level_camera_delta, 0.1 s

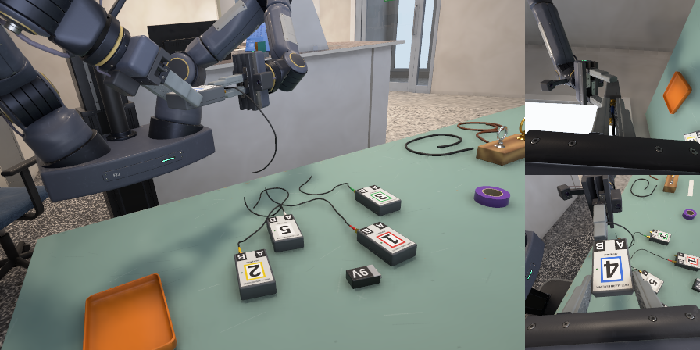R -141 84 540, 49 66 57, 76 0 -65, 54. L -94 90 617, -66 0 -75, 3 100 -2, 7. Camera 362, -4 40 92, 100 9 0

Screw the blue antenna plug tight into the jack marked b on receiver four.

R501500500500501500490 L500500500459501454493
